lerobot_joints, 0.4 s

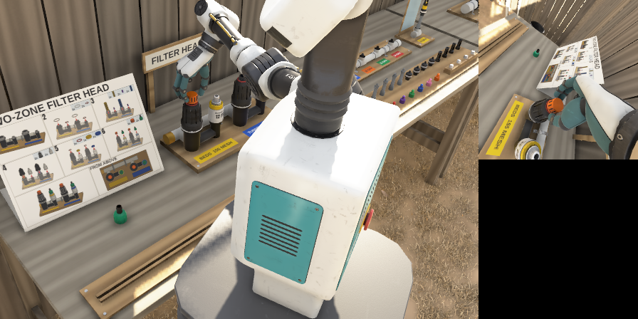R joints 51 44 41 64 -100 -88, 483 -532 216, 1 1 -100, 47 88 1, 38, tips 15 20 124, 23 73 125, 6 73 126, -10 40 66, -21 39 59. Torso joints 460. Base. Camera -120 497 987, 30 -70 -65, -90 -44 6
{"j1.pos": 51.4, "j2.pos": 43.8, "j3.pos": 40.6, "j4.pos": 63.8, "j5.pos": -99.8, "j6.pos": -87.7, "grip.pos": 40, "thumb_x.pos": 15.0, "thumb_y.pos": 19.9, "thumb_z.pos": 124.0, "index_x.pos": 23.4, "index_y.pos": 73.5, "index_z.pos": 125.0, "middle_x.pos": 6.3, "middle_y.pos": 73.2, "middle_z.pos": 125.5, "ring_x.pos": -9.5, "ring_y.pos": 40.0, "ring_z.pos": 66.0, "little_x.pos": -21.4, "little_y.pos": 38.7, "little_z.pos": 59.2, "t1.pos": 460.2, "forward.pos": 0.0, "left.pos": 0.0, "turn_left.pos": 0.0}

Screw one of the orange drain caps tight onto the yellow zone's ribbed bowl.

{"j1.pos": 47.7, "j2.pos": 44.8, "j3.pos": 45.9, "j4.pos": 66.4, "j5.pos": -98.2, "j6.pos": -82.9, "grip.pos": 30, "thumb_x.pos": 15.1, "thumb_y.pos": 25.9, "thumb_z.pos": 124.4, "index_x.pos": 23.5, "index_y.pos": 67.4, "index_z.pos": 125.5, "middle_x.pos": 6.3, "middle_y.pos": 69.0, "middle_z.pos": 125.6, "ring_x.pos": -9.5, "ring_y.pos": 39.9, "ring_z.pos": 66.1, "little_x.pos": -21.2, "little_y.pos": 38.7, "little_z.pos": 59.1, "t1.pos": 460.2, "forward.pos": 0.0, "left.pos": 0.0, "turn_left.pos": 0.0}
